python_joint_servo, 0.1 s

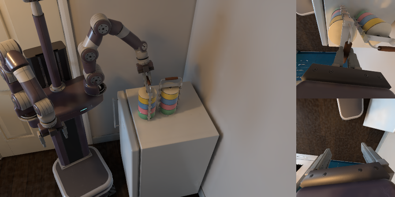R joints -11 -9 24 120 0 46 11, 321 -137 283, 0 0 -100, 0 100 0, 94. L joints 80 -5 22 118 32 42 -124, 191 478 291, 36 5 -93, 32 93 18, 18. Torso joints 795. Base. Camera 1173 -200 1303, -59 41 -70, 54 84 4
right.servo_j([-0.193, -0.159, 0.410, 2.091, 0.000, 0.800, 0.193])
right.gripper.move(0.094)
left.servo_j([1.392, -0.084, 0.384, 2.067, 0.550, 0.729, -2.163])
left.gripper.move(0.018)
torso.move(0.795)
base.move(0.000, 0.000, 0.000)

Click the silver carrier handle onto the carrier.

left.servo_j([1.392, -0.082, 0.393, 2.070, 0.559, 0.716, -2.175])
left.gripper.move(0.001)
